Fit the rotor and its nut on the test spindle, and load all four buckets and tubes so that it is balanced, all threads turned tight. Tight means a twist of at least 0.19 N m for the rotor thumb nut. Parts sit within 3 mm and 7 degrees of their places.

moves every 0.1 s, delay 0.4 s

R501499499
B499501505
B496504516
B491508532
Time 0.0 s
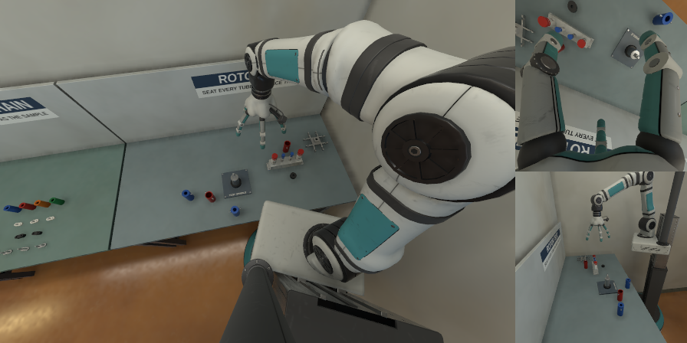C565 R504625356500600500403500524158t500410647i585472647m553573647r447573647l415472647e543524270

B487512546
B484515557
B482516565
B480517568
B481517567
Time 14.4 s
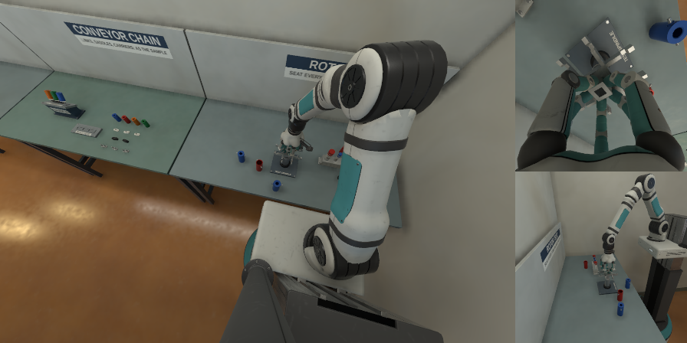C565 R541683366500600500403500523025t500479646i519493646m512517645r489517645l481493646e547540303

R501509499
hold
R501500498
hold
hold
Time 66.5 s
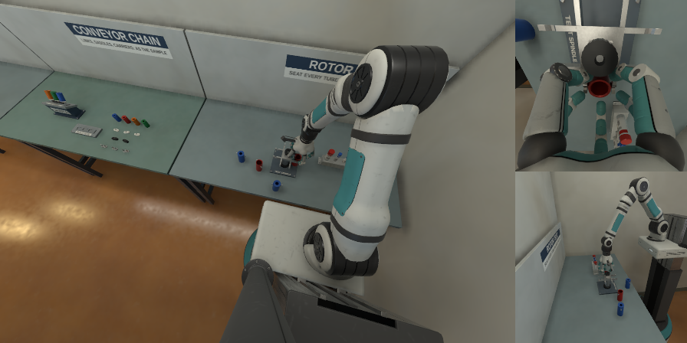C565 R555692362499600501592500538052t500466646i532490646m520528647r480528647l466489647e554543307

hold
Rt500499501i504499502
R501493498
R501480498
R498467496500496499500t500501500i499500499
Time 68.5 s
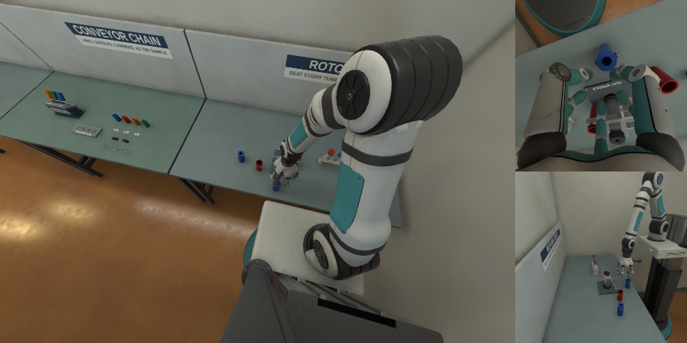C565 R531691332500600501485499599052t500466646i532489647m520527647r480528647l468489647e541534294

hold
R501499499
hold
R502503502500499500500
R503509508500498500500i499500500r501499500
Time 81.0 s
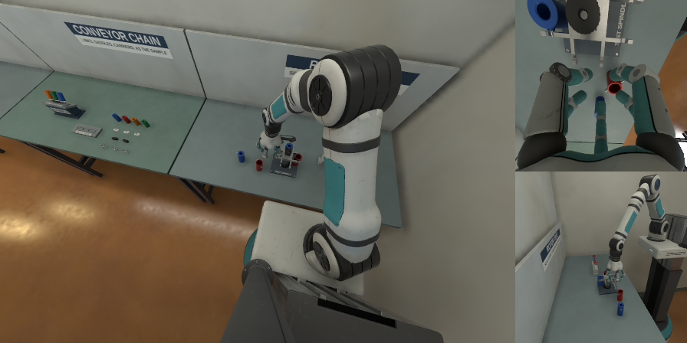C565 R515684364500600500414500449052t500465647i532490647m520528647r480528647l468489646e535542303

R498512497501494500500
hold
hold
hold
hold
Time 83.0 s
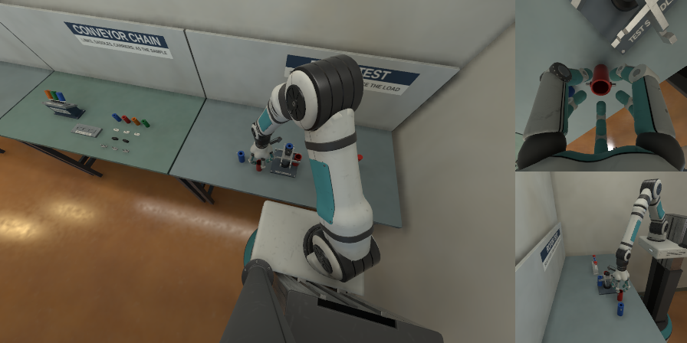C565 R506696359500600501455501411052t500465647i532490647m520528647r480528647l468489646e528548307

hold
hold
hold
hold
hold
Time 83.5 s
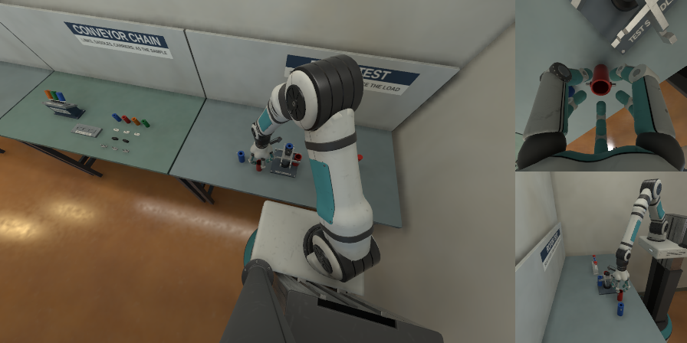C565 R506696359500600501455501411052t500465647i532490647m520528647r480528647l468489646e528548307

hold
hold
hold
hold
hold
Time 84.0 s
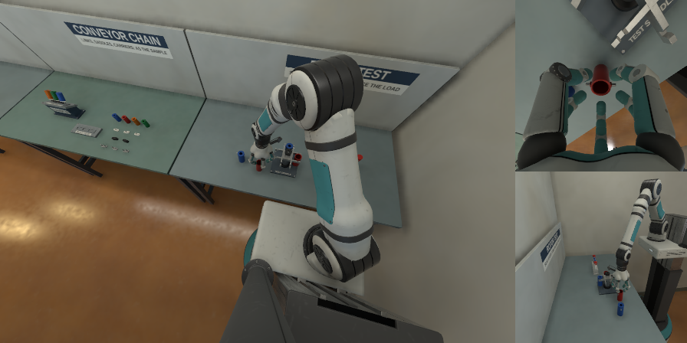C565 R506696359500600501455501411052t500465647i532490647m520528647r480528647l468489646e528548307

hold
hold
hold
R496505497500501500500
R493511496t500502500i498500500m499499500r501499500l501501500
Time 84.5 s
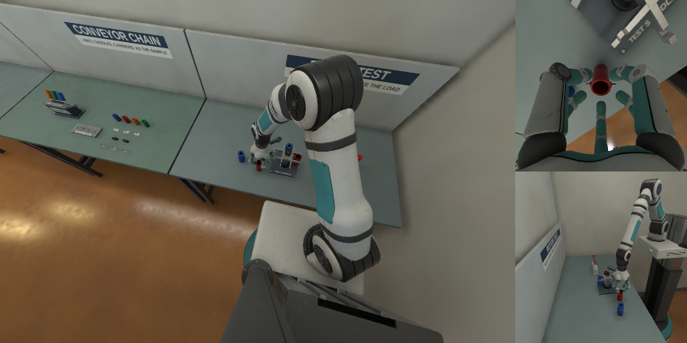C565 R506696359500600501455501411052t500465647i532490647m520528647r480528647l468489646e528548307

R495513497500501500500t500506500i495501500m497496500r503496500l504502500
R499511498t500509500i492502500m495493500r505493500l508503500
R501505499t500505500i495502500m497496500l509503500
Rt500505500i495502500m497496500l505501500
Rt500502500i498501500
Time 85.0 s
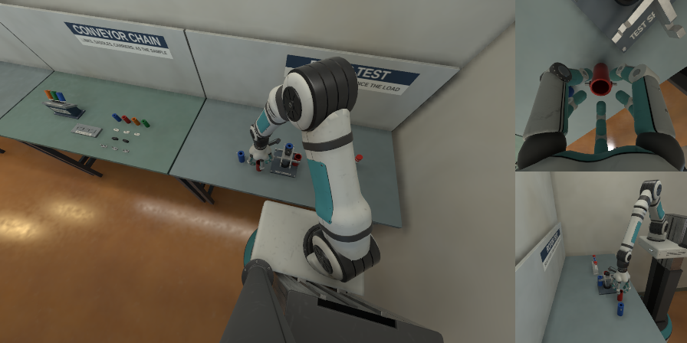C565 R504699358500600500454500411051t500467647i531490647m520527647r480527647l468490646e526551309

Rt500504498i495502498m497495498r503496498l504501498
Rt500507496i490503495m494491495r506492495l509503495
Rt500511494i485505492m491488492r509488492l514505492
Rt500510496l513504494
Rt500509496m493489494r507489494
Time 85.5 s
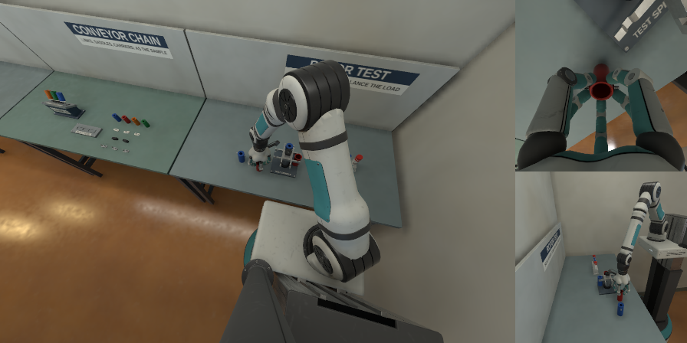C565 R504702358500600500454501411036t500474647i525492647m516522647r485521647l476492647e525551310

Rl511503495
hold
hold
R501483499
R502467499500501500500
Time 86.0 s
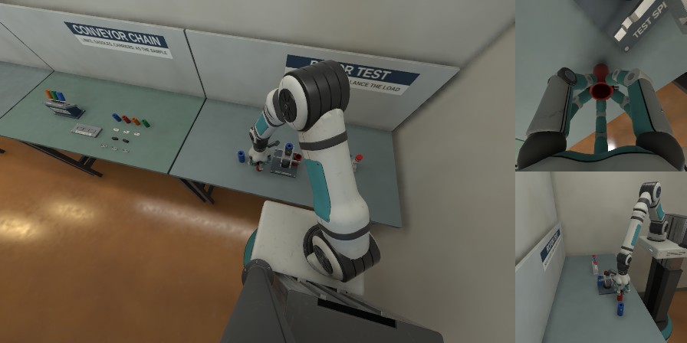C565 R504702358500600500454500411032t500476646i524492646m514520645r486519645l478493645e525552310

R505454501500504501500
R509449503500508500500
R518450507500515500500
R527457511500522500500
R536472516500530500500
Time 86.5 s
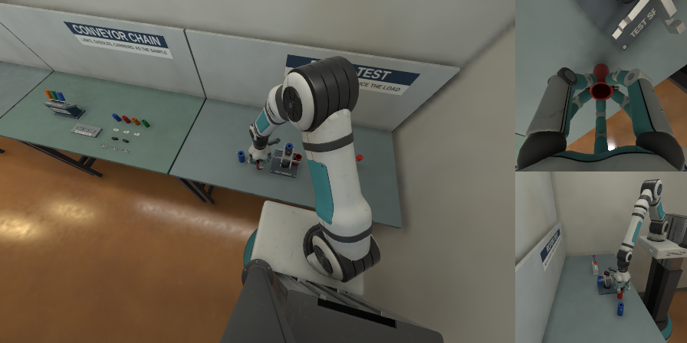C565 R504695358500600500453501412032t500476646i524492646m514520645r486519645l478493645e527547306

R541486519500535500500
R536497516499530500500
R526502511500522500500
R513502505500512500500
R504500500i486503494r508490495l512503495
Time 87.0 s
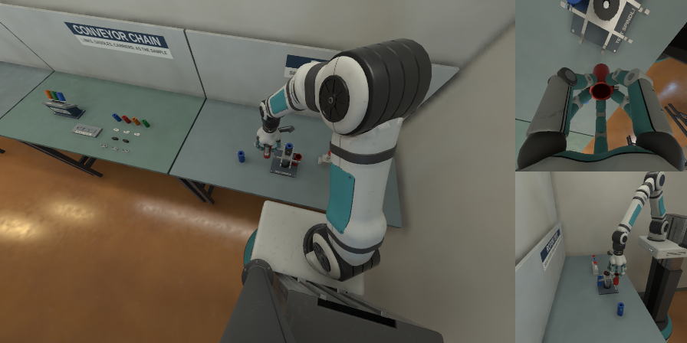C565 R518671365500600501421500439032t500476646i524492646m514520645r486519645l478493645e540536296

hold
hold
hold
hold
hold
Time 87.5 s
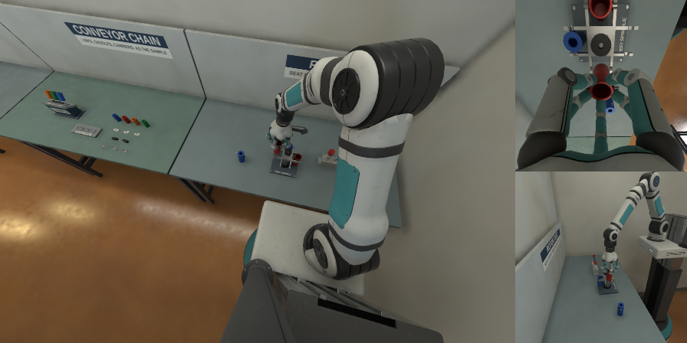C565 R527672369499600500407499463032t500476646i524492646m514520645r486519646l478493645e542537298

hold
hold
R501498499
Ri486504493m494490495r507490494l512502494
hold
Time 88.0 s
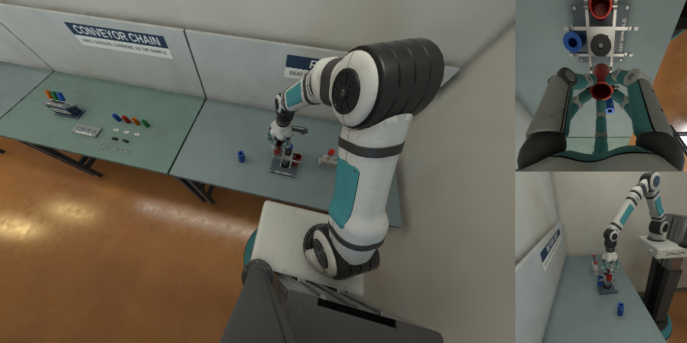C565 R527672369500600500407500463032t500476646i524492646m514520645r486519646l478493646e542537298

hold
hold
hold
hold
hold
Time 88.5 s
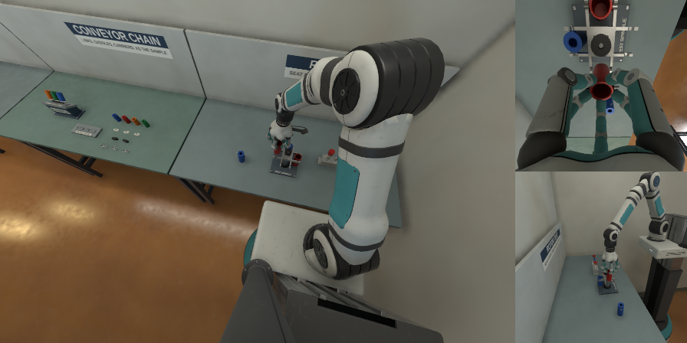C565 R527672369500600500407500463032t500476646i524492646m514520645r486519646l478493645e543537298

hold
hold
hold
hold
hold
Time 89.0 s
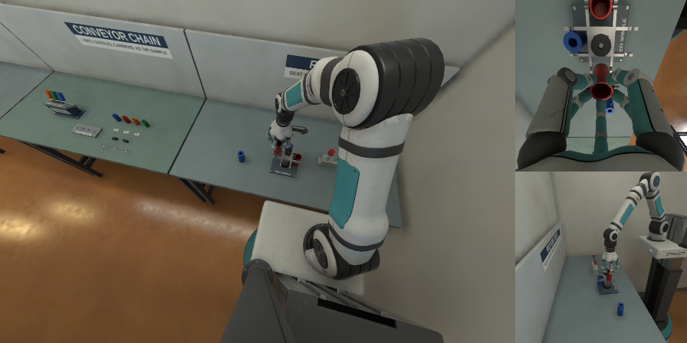C565 R527672369500600500407500463032t500476646i524492646m514520645r486519646l478493645e542537298

hold
hold
hold
hold
hold
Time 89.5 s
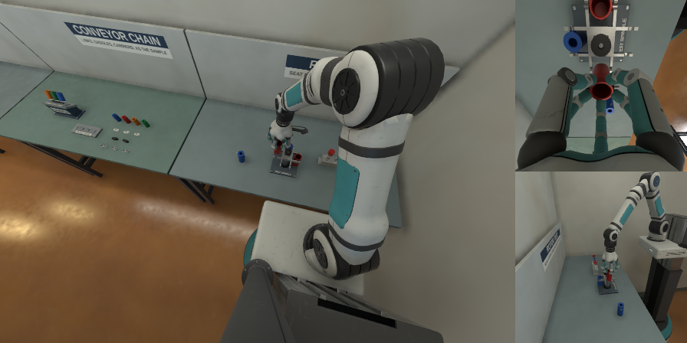C565 R527672369500600500407500463032t500476646i524492646m514520645r486519646l478493645e542537298

hold
hold
hold
hold
Rt500510495m495490495l512501494
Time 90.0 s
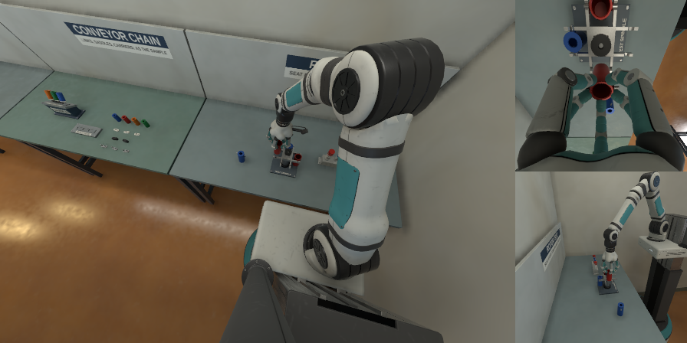C565 R527672369500600500407500463032t500476646i524492646m514520645r486519646l478493645e542537298

hold
hold
R501509499
R501519499
R501525500500501500500
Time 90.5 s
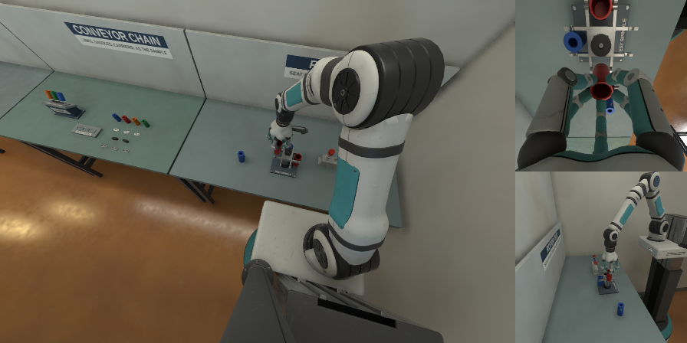C565 R527672369500600500407500463032t500476646i524492646m515520645r486519646l478493645e542537298

R501527499
R501524499
R500519499501500500500
R500514498i485504492l511501495
R501510498
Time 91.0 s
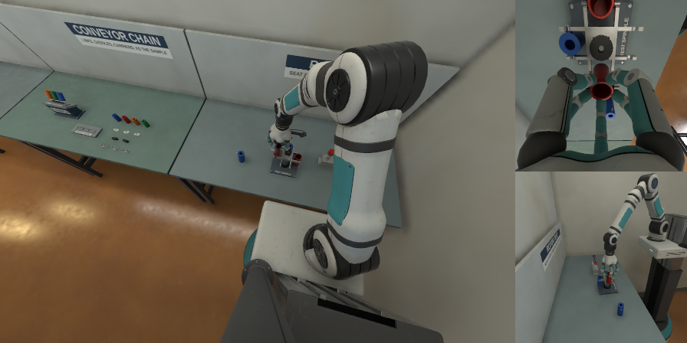C565 R527679369500600500407500463032t500476646i524492646m515520645r486519646l478493645e542540303

R501508499
R501507499
R501504499
hold
hold
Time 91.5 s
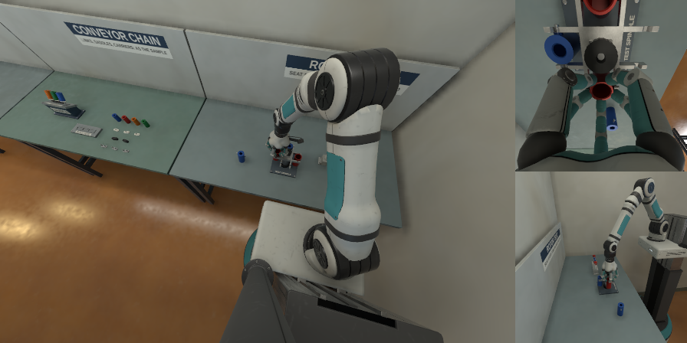C565 R527690369500600500407500464032t500476646i524492646m515520645r486519646l478493645e540546309

hold
hold
hold
hold
hold
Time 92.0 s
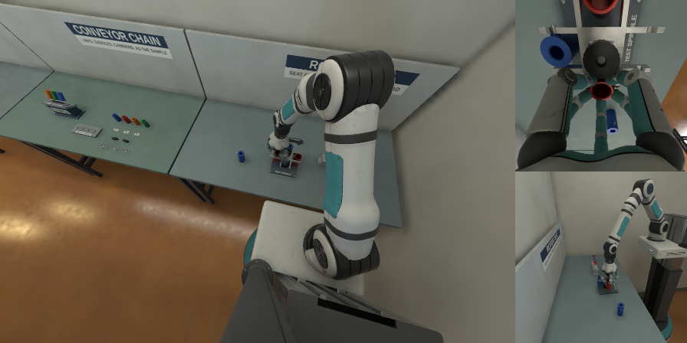C565 R527692369500600500407500464032t500476646i524492646m514519645r486519646l478493645e540547310

hold
hold
R500499499t500507497i489503495m497494498r505492496l508500497
Rt500502499i497501499m499498499r502498499l502500499
R501499499t500499500i501500500m500501500r500501500l499500500
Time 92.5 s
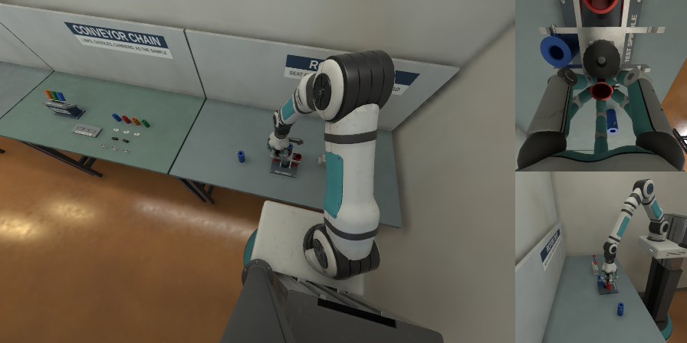C565 R527692369500600500407500464032t500476646i524492646m514519645r486519646l478493645e540547310

hold
Rm501501500r499501500l499500500
Rt500499500i500500499m501501500l499500500
Rt500497500i503499500m502503500r498503500l496499500
Rt500492500i507498500m505507501r496506500l492497501
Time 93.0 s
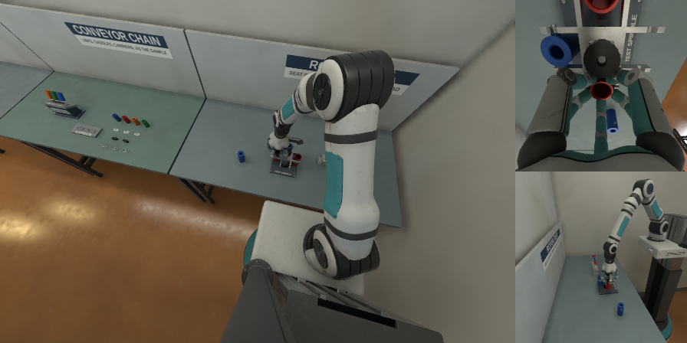C565 R527692369500600500407500464034t500474646i525492646m515520645r486520646l477492645e540547310

Rt500491500m506509501r496506500l490497501
Rt500491500m506509501l491497501
Rt500492501m505507502l493498501
Rl499500500
Rt500499501i499500500m499499500r501498500l502501500
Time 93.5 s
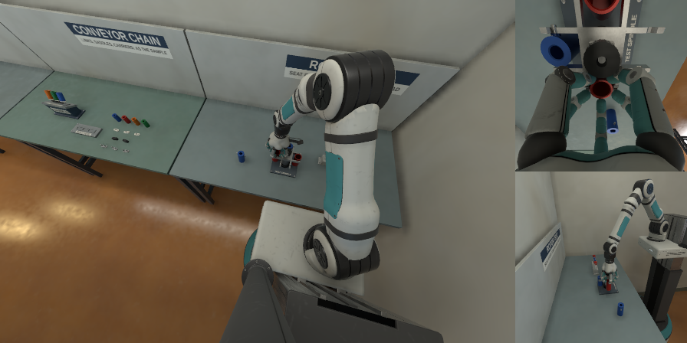C565 R527692369500600500407500464040t500472646i528491646m516522645r484523646l474491645e540547310

Rt500505499i494502498m494492497r505493497l509503497
Rt500509498i488504496m491487495r508489495l514504495
Rt500510497i487505495m491488495r508489495l514504495
Ri491503497m494491496r505493497l508503497
Rt500494503i510497504m505506504r492510505l490497505
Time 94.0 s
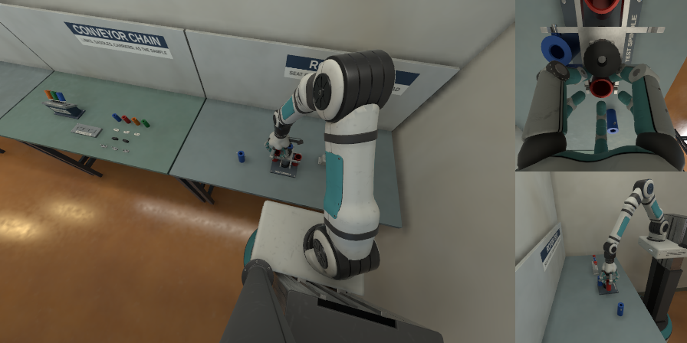C565 R527692369500600500407500464056t500464646i531490646m522531647r481527646l466489646e540547310

Ri514495505r490513505l486496505
Ri516495505r490513505l485495505
Ri506498501m503505501r497504501l492497502
Ri504499501l495499501
Rt500497501i503500501l502501500
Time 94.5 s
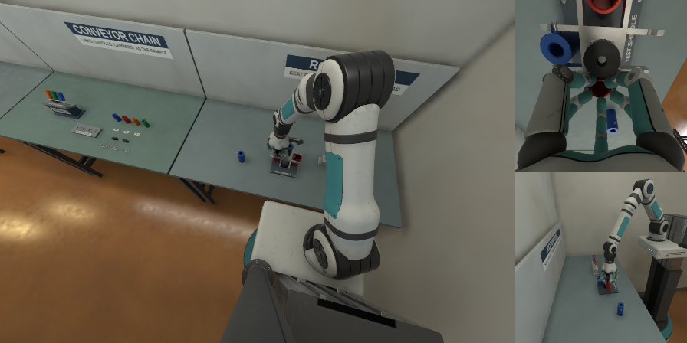C565 R527692369500600500407500464033t500473644i521493643m514519643r487518643l477493643e540547310

Ri504500501l503501499
hold
Rt500496501r501499500
Ri504500502
hold
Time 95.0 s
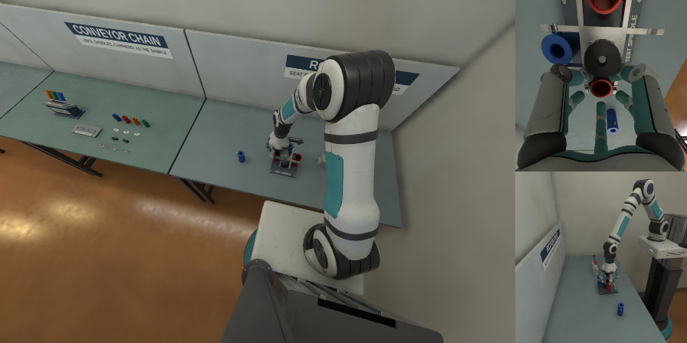C565 R527692369500600501407500464052t500468646i531489646m520528646r479528647l465489647e540547310

Rt500496501i504501502l501500500
hold
hold
Rt500498501
R500495498
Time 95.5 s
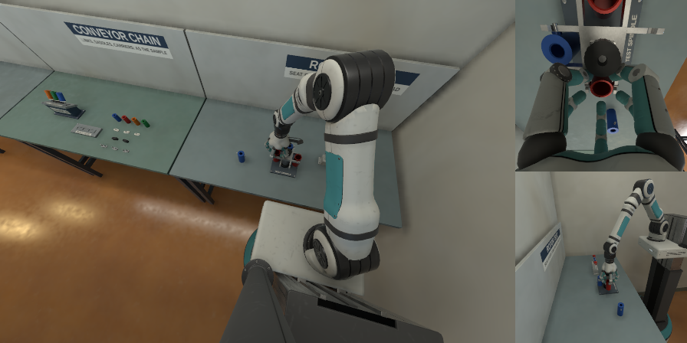C565 R527692369500600500407500463052t500466646i532489647m520528646r480528647l467489646e540547310

R500484498t500499501i505501501
R499471498500502500500t500501500i501500500
R495461498500506500500t500502499i498500499
R487464499500514500500t500502499
R475481500500526500500i497500499
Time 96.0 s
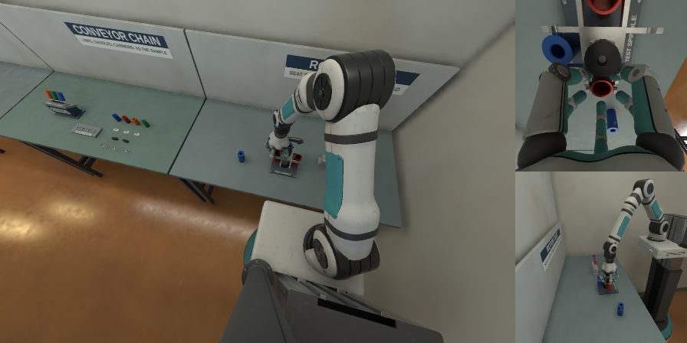C565 R527690369500600500407500464054t500463647i534490648m520528646r480527647l468489646e540545308

R467499500500534500500
R464510500500536501500
R465515499500536501500
R465516499500537501500
R465517499500537501500
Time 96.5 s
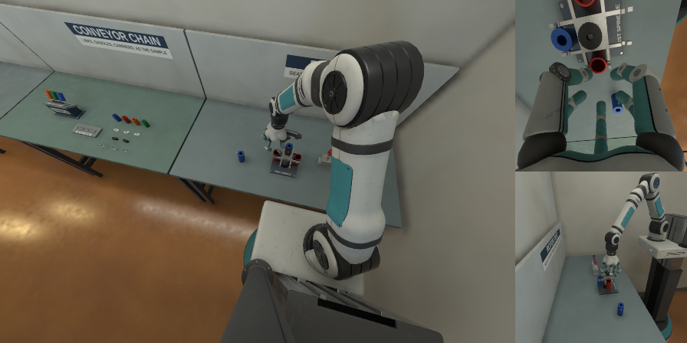C565 R518676369500600500400500493052t500465647i533490647m520528646r480527647l468489646e537540302

R465517499500537500500
R465517500500537500500
R465516500501537501500
R467515499501535501500
R470514499500532501500
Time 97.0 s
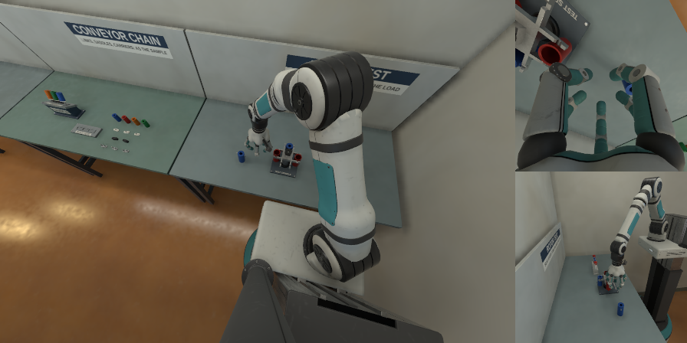C565 R501684370500600500415500553052t500465647i532490647m520528646r480527647l468489646e529546306

R475512499500527501500
R483508499500519501500
R491503499500511500500
R497500499
hold
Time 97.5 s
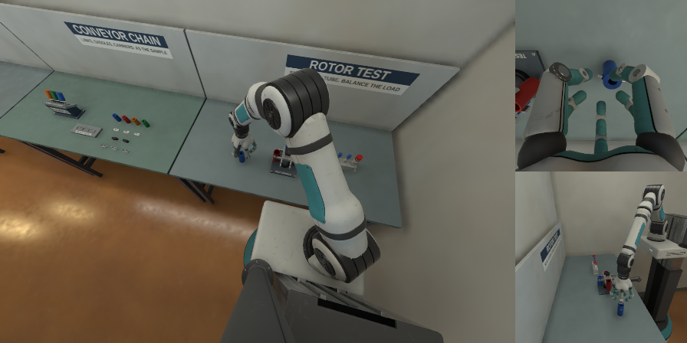C565 R480694370500600500472500596052t500465647i532490647m520528646r480527647l468489646e516558310

R501499499501500501500
hold
hold
hold
hold
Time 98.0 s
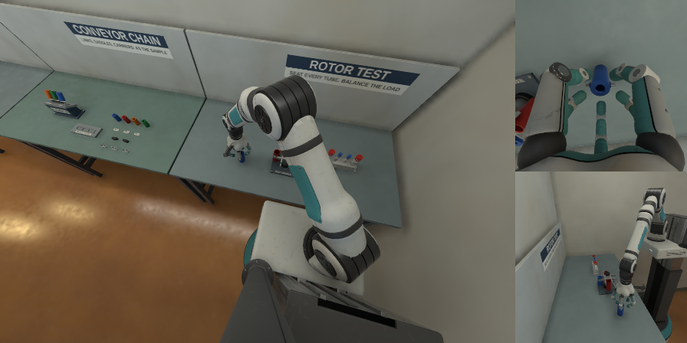C565 R476696370501600500486500599052t500465647i532490647m520528646r480527647l468489646e514559310

hold
hold
hold
hold
hold
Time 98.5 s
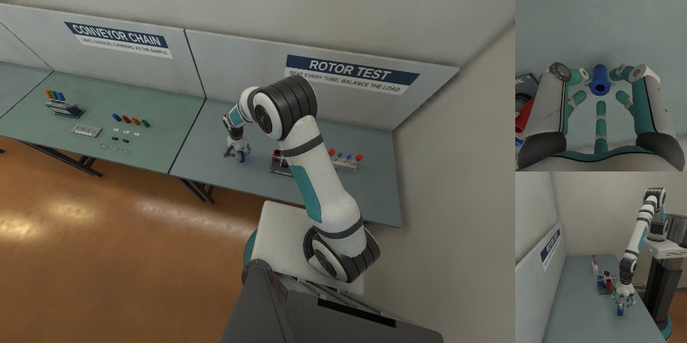C565 R476696370500600500486499599052t500465647i532490647m520528646r480527647l468489646e514559310

hold
hold
hold
hold
hold
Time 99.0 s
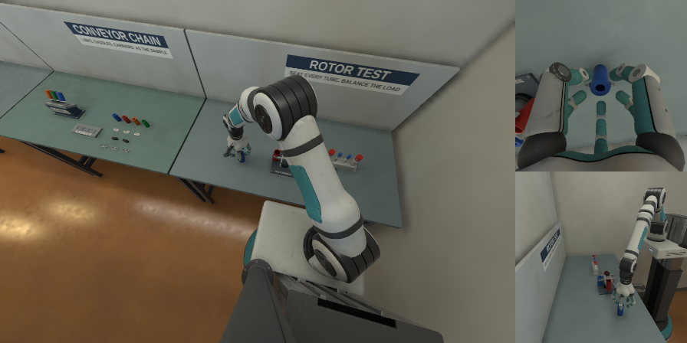C565 R477696370500600500486499599052t500465647i532490647m520528646r480527647l468489646e515559310

hold
hold
hold
hold
hold
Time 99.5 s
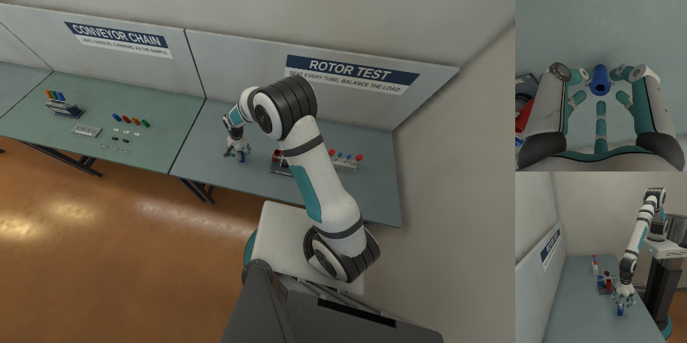C565 R477696370500600500486500599052t500465647i532490647m520528646r480527647l468489646e515559310

hold
hold
hold
hold
hold
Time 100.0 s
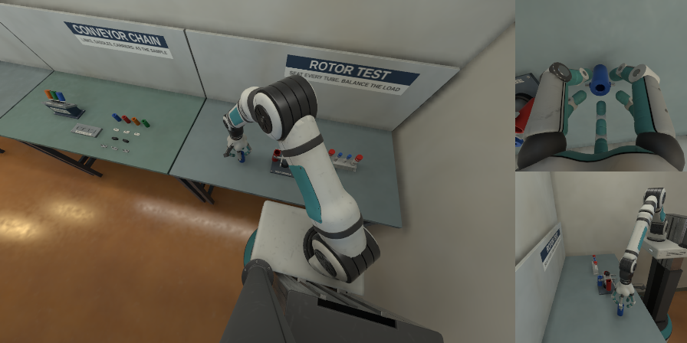C565 R477696370500600500486500599052t500465647i532490647m520528646r480527647l468489646e515559310

hold
hold
hold
hold
hold
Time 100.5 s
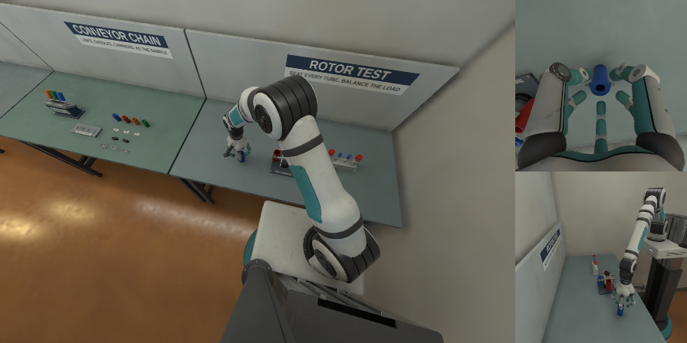C565 R477696370500600500486500599052t500465647i532490647m520528646r480527647l468489646e515559310

R504505503500499500500
R507511507500498500500t500502500i498500500m500499500r501498500l501501500
R505513505t500505500i495501500m498496500r503495500l505502500
R502511501t500508500i492502500m496494500r503495500l508503500
R501505499t500505500i495502500m494492500r503495500l509503500
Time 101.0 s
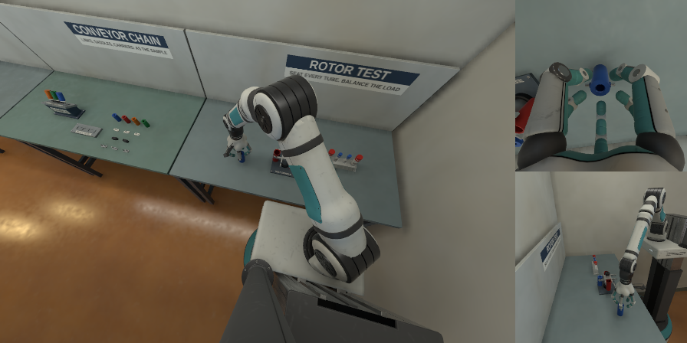C565 R477696370500600501486499599052t500465647i532490647m520528646r480527647l468489646e515560311

Rt500505500i495502500m497497500r504495500l505501500
Rt500505500i496502500m497496500l504501500
Rt500502499i497501498m499498499r502497498l503501498
Rt500504498i492502496m496494497r504494496l508503496
Rt500508495i487504493m493490494r507490493l513504493
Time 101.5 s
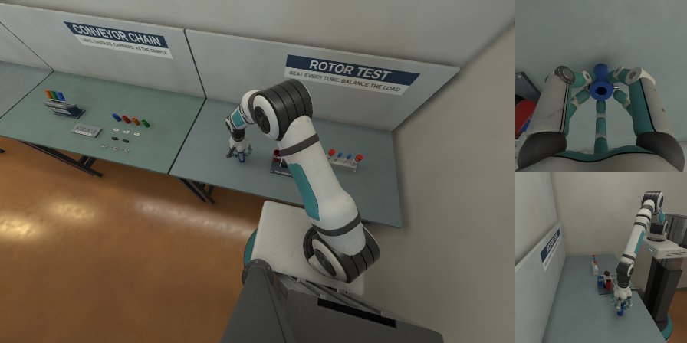C565 R478702372500600500484500599038t500473647i526492647m516522646r483522647l475492647e514563313

Rm493490494
Rt500508496i487504494r507491495
hold
Ri486504494r507491495
Rt500508496m493490494l512503494
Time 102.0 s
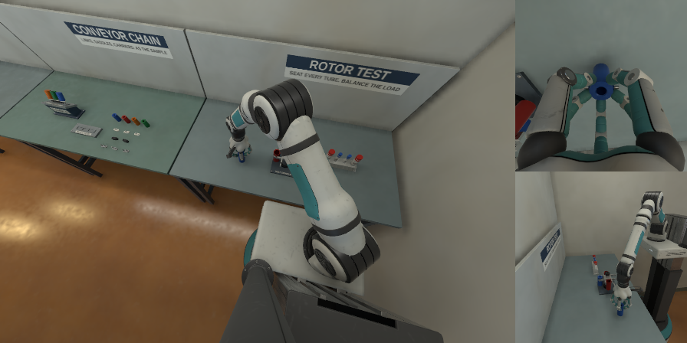C565 R478702372500600500484500599033t500475646i524492646m514520646r486519646l477493646e514563313

R500497499t500509496i486504493l513503494
hold
hold
hold
R502485498500501500500
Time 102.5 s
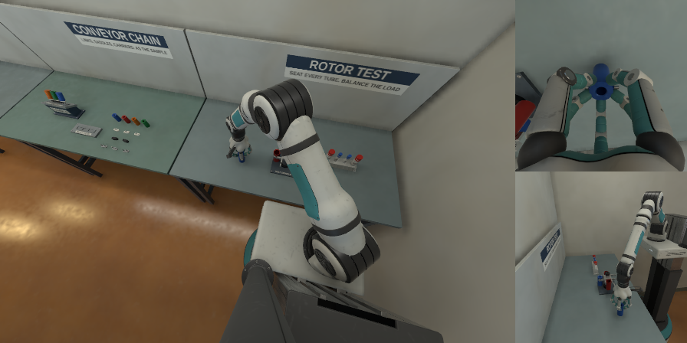C565 R478702372500600500484500599032t500475646i524493646m514519645r486519646l477493645e514563313

R504471498500504500500
R511462495500515500500
R519461492500526500500
R524469491500533500500
R527479490500537500500
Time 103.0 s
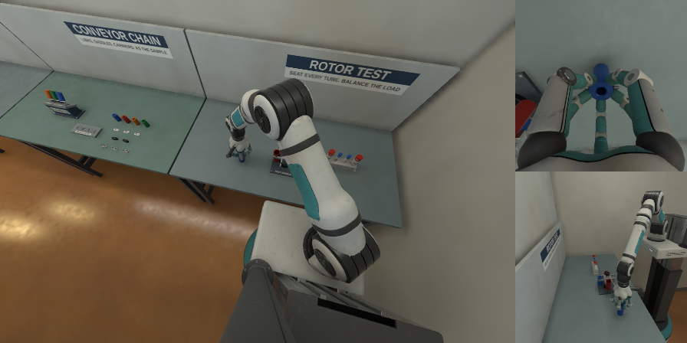C565 R478699372500600500485500599032t500475646i524493646m514520645r486519646l478493645e515561312

R528485489500538500500
R527486489500538500500
R527486490499539500500
R528486490499539500500
R528487489500538500500
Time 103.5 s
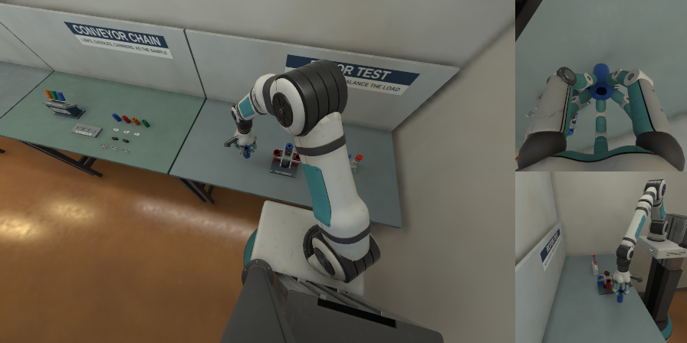C565 R490682368500600501541499591032t500475646i524493646m514520645r486519646l478493645e525546303

R527487489500538500500
R527486489500538500500i486503493
R528486489500539500500
R528486489500539500500
R528487490500538500500
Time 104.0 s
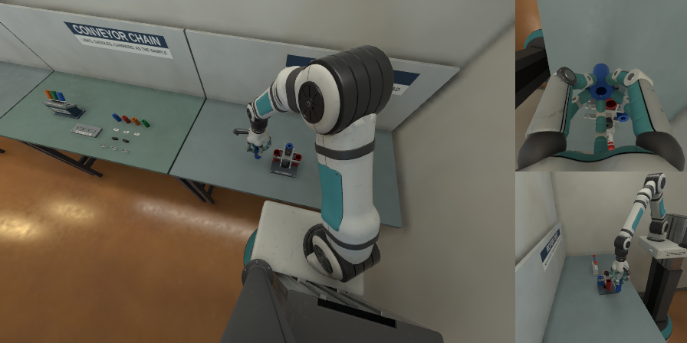C565 R505675363500600500592500539032t500475646i524493646m514520645r486519646l478493645e533538297

R527487490500538500500
R527487489499538500500
R528487489499538499500
R528489490500538499500
R526498490500537500500
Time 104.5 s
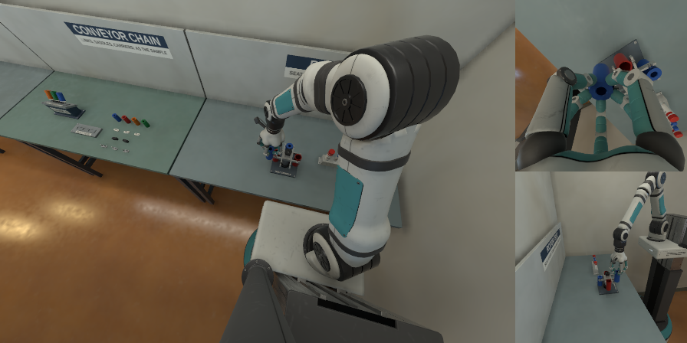C565 R520668358499600501594501467032t500475646i524493646m514519645r486519646l478493645e541531289

R524508491500534500500
R516516494500522500500
R507519497500510500500
R502512497
hold
